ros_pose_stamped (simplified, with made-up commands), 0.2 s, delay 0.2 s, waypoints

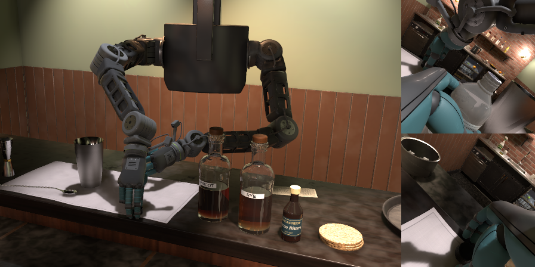R 744 -116 15, 0 0 -100, 100 0 0, 44, tips 15 17 124, 24 76 125, 6 76 125, -10 40 66. L 540 -183 61, 9 -95 -30, -100 -9 -4, 35, tips 15 -19 123, 21 -67 125, 4 -69 125, -12 -75 121. Base. Camera 1756 129 513, -96 -8 -27, -9 100 3
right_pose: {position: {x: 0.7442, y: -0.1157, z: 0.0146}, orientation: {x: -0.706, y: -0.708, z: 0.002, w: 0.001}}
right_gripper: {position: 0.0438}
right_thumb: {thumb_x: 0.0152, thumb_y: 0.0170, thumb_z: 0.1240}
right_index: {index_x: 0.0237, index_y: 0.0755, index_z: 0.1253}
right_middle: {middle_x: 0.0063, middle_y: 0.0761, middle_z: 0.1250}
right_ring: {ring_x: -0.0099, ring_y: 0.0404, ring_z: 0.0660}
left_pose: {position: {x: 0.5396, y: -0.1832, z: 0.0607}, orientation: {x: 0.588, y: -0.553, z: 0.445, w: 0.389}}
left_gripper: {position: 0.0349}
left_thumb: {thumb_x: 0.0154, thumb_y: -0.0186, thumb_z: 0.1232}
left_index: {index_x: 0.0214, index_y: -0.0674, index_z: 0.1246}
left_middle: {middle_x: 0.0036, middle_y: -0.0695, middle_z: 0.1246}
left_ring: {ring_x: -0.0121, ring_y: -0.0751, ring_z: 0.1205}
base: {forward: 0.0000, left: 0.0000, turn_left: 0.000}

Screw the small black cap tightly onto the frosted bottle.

right_pose: {position: {x: 0.7432, y: -0.1160, z: 0.0130}, orientation: {x: -0.704, y: -0.710, z: -0.002, w: 0.007}}
right_gripper: {position: 0.0204}
right_thumb: {thumb_x: 0.0152, thumb_y: 0.0290, thumb_z: 0.1240}
right_index: {index_x: 0.0237, index_y: 0.0636, index_z: 0.1253}
right_middle: {middle_x: 0.0063, middle_y: 0.0651, middle_z: 0.1250}
right_ring: {ring_x: -0.0099, ring_y: 0.0404, ring_z: 0.0661}
left_pose: {position: {x: 0.5388, y: -0.1828, z: 0.0586}, orientation: {x: 0.589, y: -0.552, z: 0.443, w: 0.389}}
left_gripper: {position: 0.0200}
left_thumb: {thumb_x: 0.0170, thumb_y: -0.0536, thumb_z: 0.1131}
left_index: {index_x: 0.0200, index_y: -0.0474, index_z: 0.1186}
left_middle: {middle_x: 0.0042, middle_y: -0.0584, middle_z: 0.1212}
left_ring: {ring_x: -0.0118, ring_y: -0.0663, ring_z: 0.1182}
base: {forward: -0.0002, left: 0.0004, turn_left: 0.000}
